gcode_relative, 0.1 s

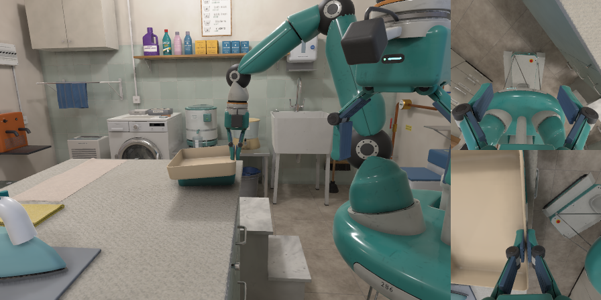R 196 -529 109, 6 -1 -100, -76 65 -5, 2. L 439 -7 237, 0 0 -100, 0 -100 0, 96. Camera 751 102 330, -62 -75 -24, -77 64 -2

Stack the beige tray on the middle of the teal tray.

T1 G91 G1 X-15.7 Y-18.1 Z0.9 A0.6 B0.4 C0.3 S0.0
